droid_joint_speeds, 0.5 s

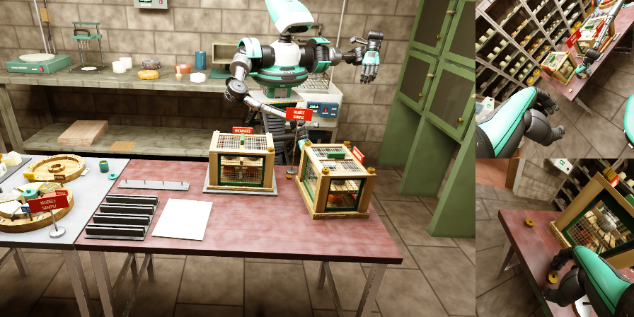R joints 69 30 -101 95 27 -56 78, 489 -23 16, 0 0 -100, 98 20 0, 44, tips 15 18 124, 24 76 125, 6 76 126, -10 40 66, -21 39 59. L joints 117 104 -84 132 110 -79 -5, 323 307 384, 0 0 -100, -79 61 0, 32, tips 15 -24 124, 21 -70 125, 4 -70 125, -13 -71 122, -28 -73 109. Torso joints 323. Base. Camera 1677 -761 766, -84 27 -47, 28 96 3

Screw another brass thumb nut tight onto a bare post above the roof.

[0.00, 0.00, 0.00, 0.00, 0.00, 0.00, 0.00, 0.76, 0.000, 0.019, -0.002, 0.000, -0.016, -0.002, 0.000, -0.016, -0.002, 0.000, 0.000, 0.000, 0.000, 0.000, 0.000, 0.00, 0.00, 0.00, 0.00, 0.00, 0.00, 0.00, 0.67, 0.000, 0.000, 0.000, 0.000, 0.000, 0.000, 0.000, 0.000, 0.000, 0.000, 0.000, 0.000, 0.000, 0.000, 0.000, 0.000, 0.000, 0.000, 0.000]
